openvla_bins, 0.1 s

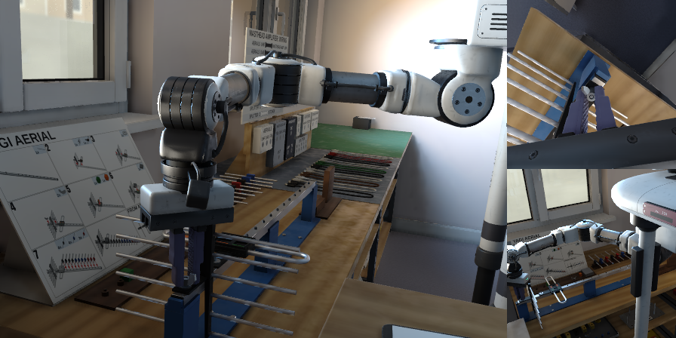R -89 139 662, -5 98 21, -88 5 -47, 11. Base. Camera 410, 6 -98 -21

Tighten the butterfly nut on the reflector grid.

128 128 128 124 170 138 1 128 128 128
